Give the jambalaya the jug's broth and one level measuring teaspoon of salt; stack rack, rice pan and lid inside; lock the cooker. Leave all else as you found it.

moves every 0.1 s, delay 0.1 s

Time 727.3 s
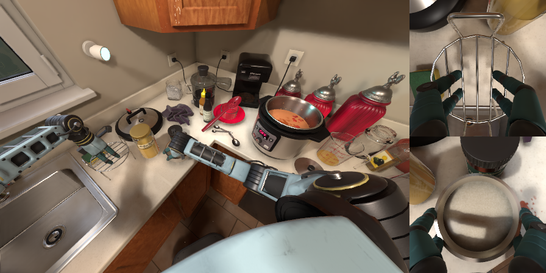C550 R468649351482588543592500540112t520427625i519574625m481567629r481435630e547611296 L392633336508599511581500441050t518532631i519466631m481468631r481531631e392562254 E475549

R506454483 L507454491
R507442486500497500500e499493511 L504443488
R506436493500494500500e497488518 L499439485500499500500
R505435504500491500500e494482523 L492439484500498499500
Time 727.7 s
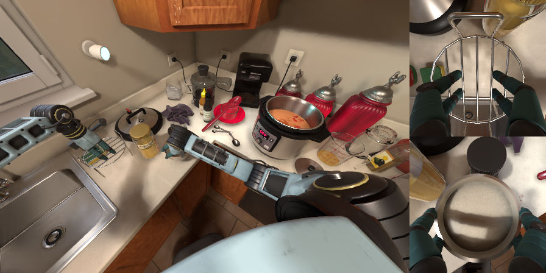C550 R469636347481588543591500541112t520427625i519574625m481567629r481435630e548611297 L393620334508599512581501441050t518532631i519466631m481468631r481531631e389556250 E475549

R504436513500489500500e492478525 L486440484499497499500
R504438519500487500500e491475527 L482441483499497500500
R505439522501485500500 L480441481499497500500
R505440524501484500500 L478442479499497500500
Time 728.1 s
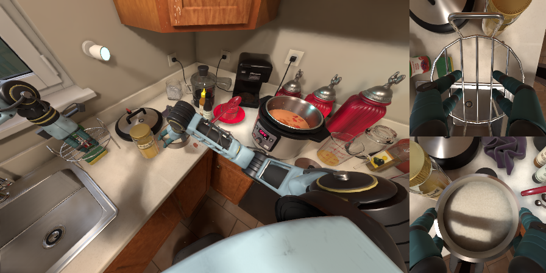C550 R470612351475588539584500554112t520427625i519574626m481567629r481435630e545602307 L388597328508599512583500444050t518532631i519466631m481468631r481531631e385546243 E475549

R505441525500484500500t498522507i501460508m501457505r501543504 L477443479500497500500
R505445526500484500500 L477445480500497500500
R505450525500485500500i501460508m501457505r501543504 L478449482499497500500
R504461520501488501500i501460508m501457505r501543504 L483460485499497500500
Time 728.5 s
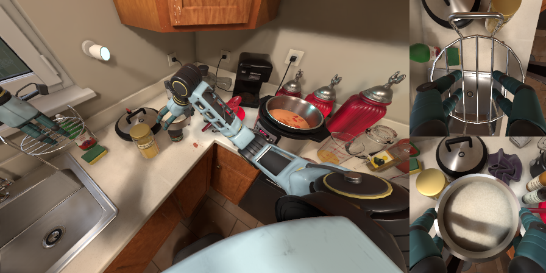C550 R471592360468589533572500570112t519427625i519574626m481567629r481435630e542590316 L380577321507599513585501447050t518532631i519466631m481468631r481531631e384540239 E475549

R504472514501491501500i501460508m501457505r501543504 L489472489
R503485507i501460508m501457505r501543504 L495484493
Ri501460508m501457505r501544504
Ri501460508m501457505r501544504
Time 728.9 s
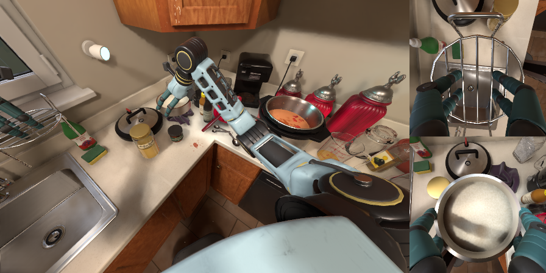C550 R472583365464589530564500577112t519427625i519574626m481567629r481435630e541585318 L375568318507599512586500449050t518532631i519466631m481468631r481531631e384537238 E475549

Ri501460508m501457505r501544504
Ri501460508m501457505r501544504 L501499499
Ri501460508m502457505r502544504
Ri501460508m502458505r502544504
Ri501460508m502458505r502544504
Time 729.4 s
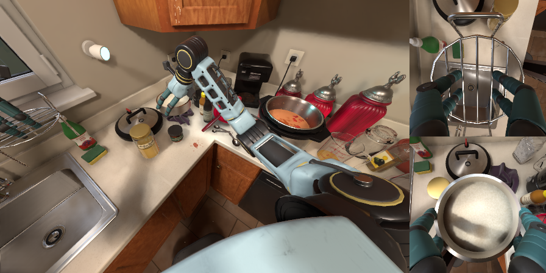C550 R472583365464588530564500577112t519427625i519574626m481567629r481435630e541585318 L375568318507599512586500449050t518532631i519466631m481468631r481531631e384537239 E475549

Rt498522507i502460508m502458505r502544504
Ri502460508m502458505r502544504 L502499498
Ri502460508m502458505r502544504 L502498497
Ri502460508m502458505r502544504
Ri502460508m502458505r502544504
Ri502460508m502458505r502544504
Ri502460508m502458505r502544504
Ri502460508m502458505r502544504
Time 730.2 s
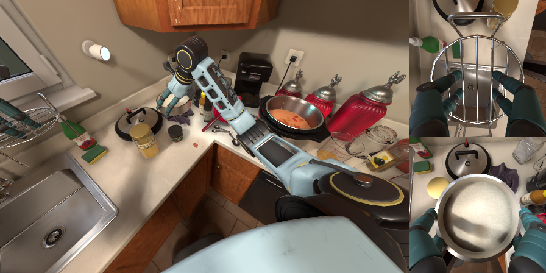C550 R472583365464588530564500577112t519427625i519574626m481567629r481435630e541585318 L375568317507599512586500449050t518532631i519466631m481468631r481531631e384537238 E475549

Ri502460508m502458505r502544504 B500499496
Ri502460508m502458505r502544504 B499496485
Ri502460508m502458505r502544504 L503499499 B498492469
R505498500i502460508m502458505r502544504 B496489454
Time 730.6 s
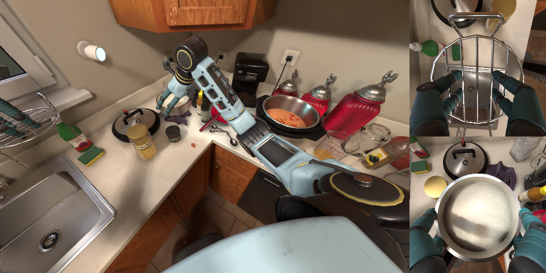C550 R472583365465589530564499577112t519427625i519574626m481567629r481435630e540585319 L375568318508599512586500449050t518532631i519466631m481468631r481531631e385537237 E475549

Ri502460508m502458505r502544504 B495486443
Ri502460508m502458505r502544504 B495484435
Ri502460508m502458505r502544504 B495483432
Ri502460508m502458505r502544504 B495483434
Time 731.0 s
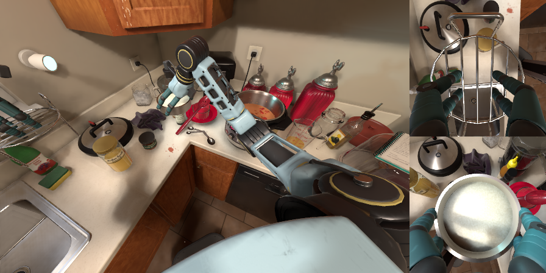C550 R472583365464588530564500577112t519427625i519574626m481567629r481435630e541585318 L375568317507599512586500449050t518532631i519466631m481468631r481531631e384537238 E475549

Ri502460508m502458505r502544504 B495485439
Ri502460508m502458505r502544504 B496488449
Ri502460508m502458505r502544504 B497491462
Rt498522507i502460508m502458505r502544504 B499494478
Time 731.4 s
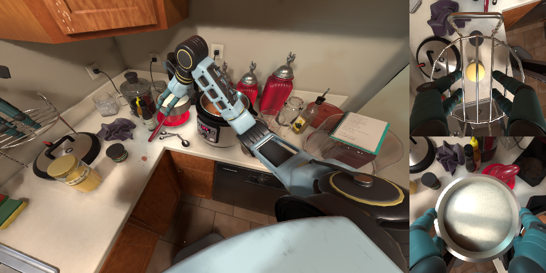C550 R472583365464588530564500577112t519427625i519574626m481567629r481435630e540585318 L375568317507599512586500449050t518532631i519466631m481468631r481531631e383537238 E475549

Ri502460508m502458505r502544504 B500497490
Ri502460508m502458505r502544504 B500497487
Ri502460508m502458505r502544504 B501494473
Ri502460508m502458505r502544504 B501490458
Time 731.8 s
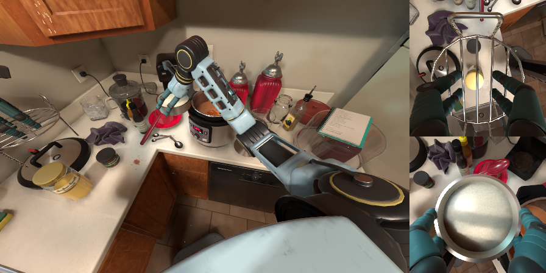C550 R472583365465589530564499577112t519427625i519574626m481567629r481435630e542585319 L375568318508599512586500449050t518532631i519466631m481468631r481531631e386537239 E475549

Ri502460508m502458505r502544504 B502486446
Ri502460508m502458505r502544504 B502484437
Ri502460508m502458505r502544504 B502483432
Ri502460508m502458505r502544504 B501483432
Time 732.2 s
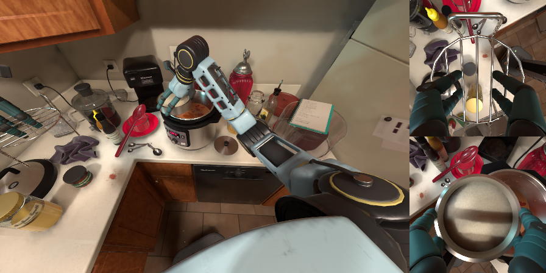C550 R472583365464588530564500577112t519427625i519574626m481567629r481435630e541585318 L376568318507599512586500448050t518532631i519466631m481468631r481531631e384537238 E475549

Ri502460508m502458505r502544504 B501484437
Ri502460508m502458505r502544504 B501487445
Ri502460508m502458505r502544504 B501490457
Ri502460508m502458505r502545504 B501493472
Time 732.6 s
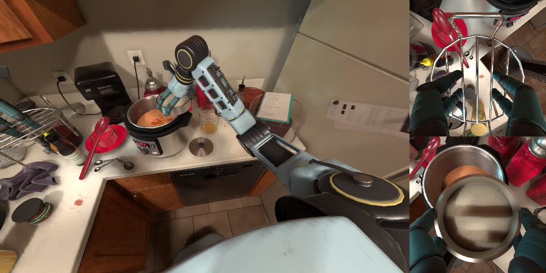C550 R472583365464588530564500577112t519427625i519574626m481567629r481435630e540585318 L375568317507599512586500449050t518532631i519466631m481468631r481531631e383537238 E475549

Ri502460508m502458505r502545504 B501497487
Ri502460508m502458505r502545504 B501498490
Ri502460508m502458505r502545504 B503496480
Ri502460508m502458505r502545504 B505492464
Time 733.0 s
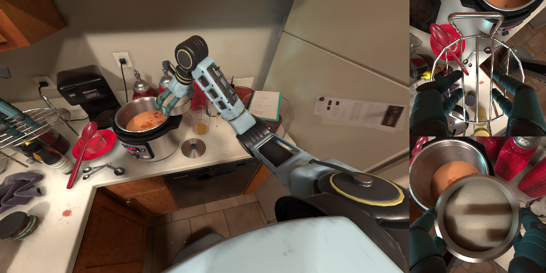C550 R472583365464588530564500577112t519427625i519574626m481567629r481435630e542585319 L375568318507599512586500449050t518532631i519466631m481468631r481531631e385537239 E475549

Ri502460508m502458505r502545504 B507489450
Ri502460508m502458505r502545504 B508487440
Ri502460508m502458505r502545504 B509486434
Ri502460508m502458505r502545504 B509485432
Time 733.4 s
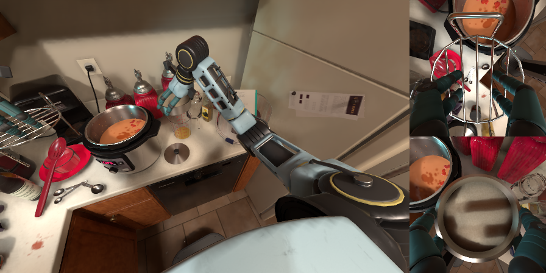C550 R472584365464588530564500577112t519427625i519574626m481567629r481435630e541585318 L376568318507599512586500449050t518532631i519466631m481468631r481531631e384537238 E475549

Ri502460508m502458505r502545504 B508486435
Ri502460508m502458505r502545504 B507488442
Ri502460508m502458505r502545504 B506490453
Ri502460508m502458505r503545504 B504493467
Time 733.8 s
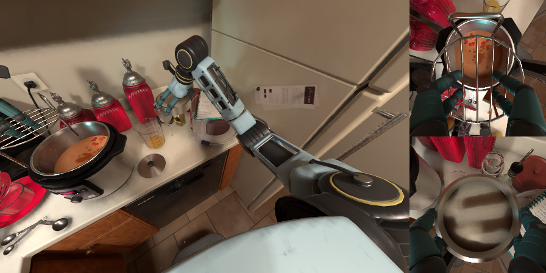C550 R472583365464588530564500577112t519427625i519574626m481567629r481435630e540585318 L375568317507599512586500449050t518532631i519466631m481468631r481531631e384537238 E475549

Ri502460508m503458505r503545504 B502496483
Ri502460508m503458505r503545504
Ri502460508m503458505r503545504
Ri502460508m503458505r503545504
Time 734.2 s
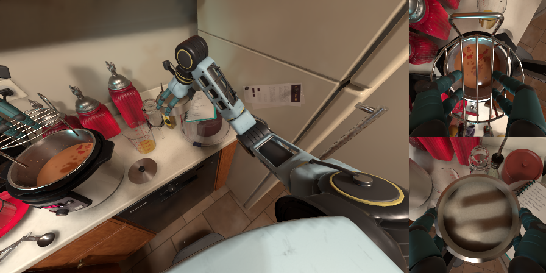C550 R472583365464588530564500577112t519427625i519574626m481567629r481435630e541585318 L375568317507599512586500449050t518532631i519466631m481468631r481531631e384537238 E475549

Ri502460508m503458505r503545504
Ri502460508m503458505r503545504
Ri502460508m503458505r503545504
Ri502460508m503458505r503545504
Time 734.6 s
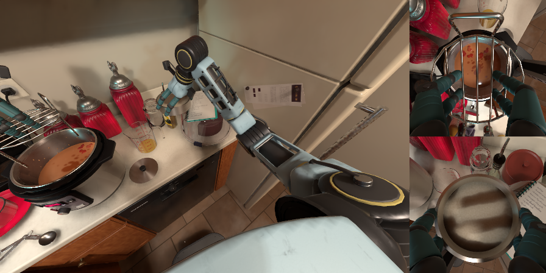C550 R472583365464588530564500577112t519427625i519574626m481567629r481435630e541585318 L375568317507599512586500449050t518532631i519466631m481468631r481531631e384537238 E475549

Ri502460508m503458505r503545504
Rt497522507i502460508m503458505r503545504
Ri503460508m503458505r503545504
Ri503460508m503458505r503545504
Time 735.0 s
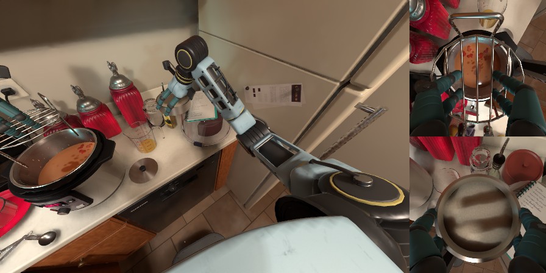C550 R472583365464588530564500577112t518427625i519574626m481567629r481435630e541585319 L375568317507599512586500449050t518532631i519466631m481468631r481531631e384537238 E475549

Ri503460508m503458505r503545504
Rt498522507i503460508m503458505r503545504 L501500498
Ri502460508m503458505r503545504 L499503495
Ri502460508m503458505r503545504 L497507493500501500500
Ri502460508m503458505r503545504 L498506493
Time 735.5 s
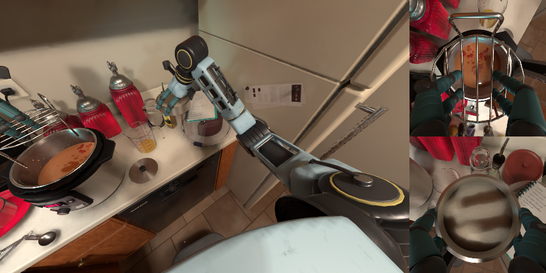C550 R472583365464588530564500577112t518427625i519574626m481567629r481435630e541585318 L375569317507599512586500449050t518532631i519466631m481468631r481531631e383538237 E475549

Ri502460508m503458505r503545504
Ri502460508m503458505r503545504
Ri502460508m503458505r503545504
Ri502460508m502458505r503545504
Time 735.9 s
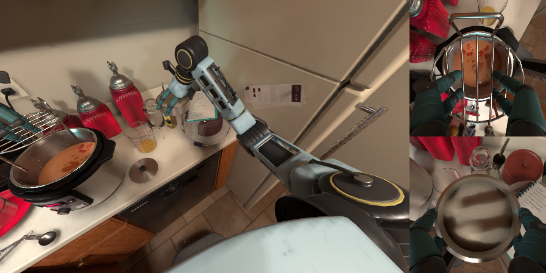C550 R472583365464588530564500577112t518427625i519574626m481567629r481435630e541585318 L374570316507599512585500448050t518532631i519466631m481468631r481531631e383538236 E475549

Ri502460508m502458505r502545504
Ri502460508m502458505r502545504 E504499
Ri502460508m502458505r502545504 E524497
Ri502460508m502458505r502545504 E555493
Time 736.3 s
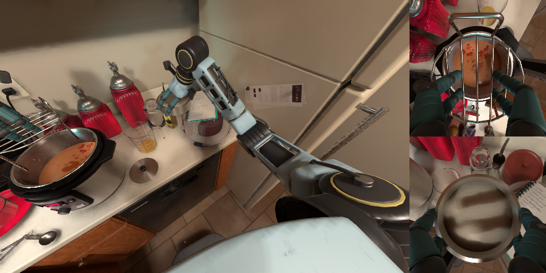C550 R476583366465588531566500575112t518427625i519574626m481567629r481435630e543585317 L376570319508599512584500446050t518532631i519466631m481468631r481531631e383538240 E477549

Ri502460508m502458505r502545504 E587490
Ri502460508m502458505r502545504 E606487
Ri502460508m502458505r502545504 E605487
Ri502460508m502458505r502546504 E583490
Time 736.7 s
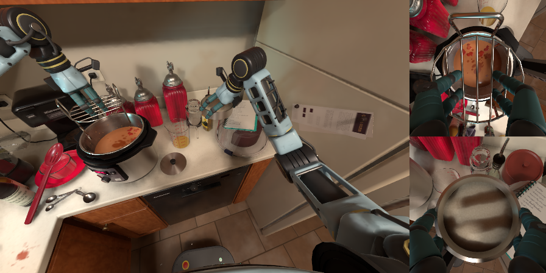C548 R523584365478588541588500548112t518427625i519574626m481567629r481435630e570586297 L414571355511599508560500420050t518532631i519466631m481468631r481531631e393539278 E497547

Ri502460508m502458505r502546504 E550494
Ri502460508m502458505r502546504
Ri502460508m502458505r502546504
Ri502460508m502458505r502546504
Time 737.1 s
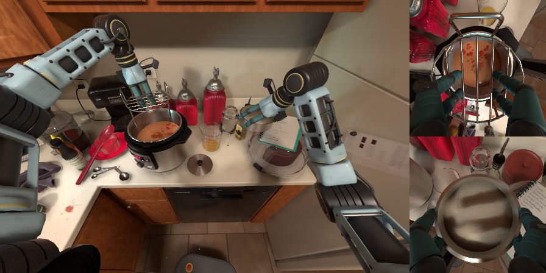C546 R553585356488588545596500526112t518427625i519574626m481567629r481435630e583587278 L445572371513599506540500409050t518532631i519466631m481468631r481531631e407540301 E510545

Ri502460508m502458505r502546504
Ri502460508m502458505r502546504
Ri502460508m502458505r502546504
Ri502460508m502458505r502546504 L501499498
Ri502460509m502458506r502546504 L501503498500502500500
Ri502460509m502458506r502546504 L502509498500503500500
Ri502460508m502458505r502546504 L502521498500504500500
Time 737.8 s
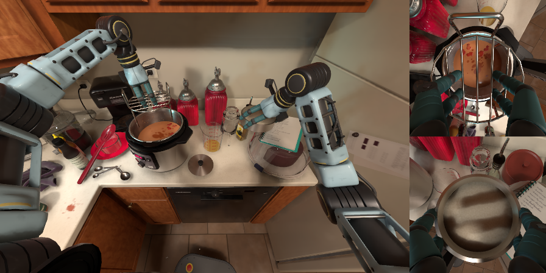C546 R554585356488588545596500526112t518427625i519574626m481567629r481435630e583587278 L445573371513599505539500408050t518532631i519466631m481468631r481531631e407540301 E510545

Rt499522507i502460508m502458505r502546504 L502532498
Ri502460508m502458505r502546504 L501541498
Ri502460508m502458505r502546504 L500545498
Ri502460508m502458505r502546504 L500547498
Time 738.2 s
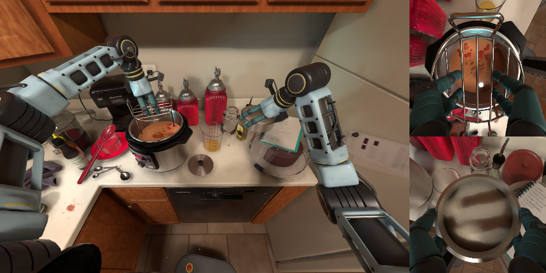C546 R554585356488588545596500526112t519427625i519574626m481567629r481435630e583587278 L446587371513599505536500407050t518532631i519466631m481468631r481531631e405546301 E510545

Ri502460508m502458505r502546504 L500547498
Ri502460508m502458505r502546504 L500546498
Ri502460508m502458505r502546504 L501543497501502500500
Ri502460508m502458505r502546504 L501538497501505500500
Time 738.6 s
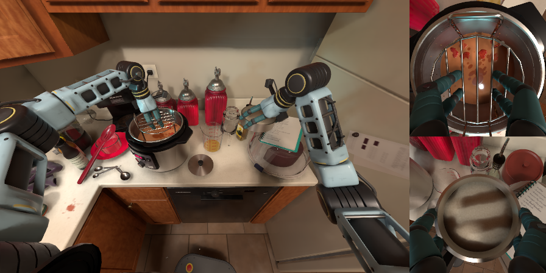C546 R554585356488588545596500526112t519427625i519574626m481567629r481435630e583587278 L446602371513599505536500407050t518532631i519466631m481468631r481531631e403550300 E510545

Ri502460508m502458505r502546504 L500533498500508500500
Ri502460508m502458505r502546504 L500525498500511500500
Ri502460508m502458505r502546504 L500518498500515500500
Ri502460508m502458505r502546504 L500512498501518500500
